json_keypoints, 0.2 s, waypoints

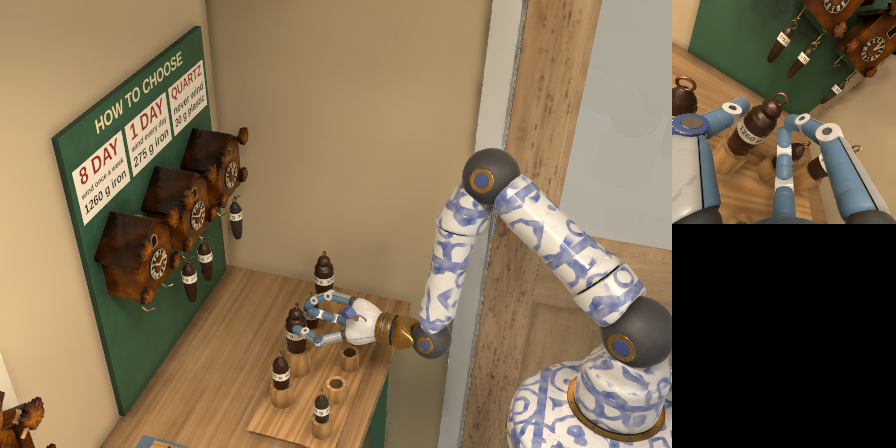R 635 -77 154, 98 -15 -12, -13 -98 16, 31, tips 0 -51 147, 8 5 147, -8 5 147. Base. Camera 257 977 1161, 24 -78 -58, -95 -30 0
{"arm": {"points": [517.3, -59.5, 167.4, 638.4, -52.3, 149.6, 631.9, -101.8, 157.5], "thumb": [0.0, -51.4, 146.5], "index": [7.7, 4.7, 147.2], "middle": [-8.0, 5.0, 146.9]}, "base": [0.0, 0.0, 0.000]}

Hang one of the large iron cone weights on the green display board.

{"arm": {"points": [530.6, -59.8, 166.5, 650.5, -61.7, 150.1, 646.5, -92.7, 155.0], "thumb": [0.0, -46.5, 146.5], "index": [3.4, 2.2, 146.2], "middle": [-3.8, 2.4, 146.9]}, "base": [0.1, -0.1, 0.000]}
